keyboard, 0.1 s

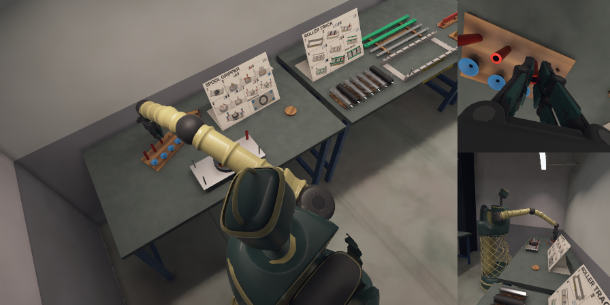R -541 1342 1037, 0 100 1, 51 -1 86, 11. Base. Camera 2289, -9 83 55, 99 11 0

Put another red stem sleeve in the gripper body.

> d18 r9 s3 e1 x11
